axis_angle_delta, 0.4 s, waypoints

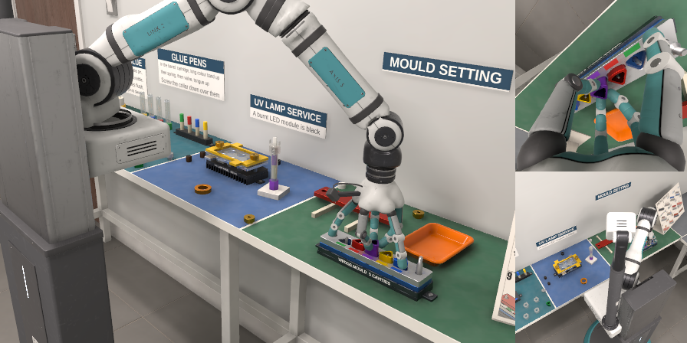R 403 -504 71, 0 0 -100, 100 -1 0, 16, tips 0 -15 145, 89 -29 145, 9 13 146, -10 14 146, -89 -29 145. Base. Camera -470 -1050 633, 64 67 -37, 72 -69 1

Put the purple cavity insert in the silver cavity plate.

position: 0.0 0.1 -0.9; gripper: 0.2; thumb: 0.0 1.1 -0.6; index: 0.0 0.0 0.0; middle: -1.2 -0.8 -0.7; ring: 1.1 -0.9 -0.7; little: 0.0 0.0 0.0
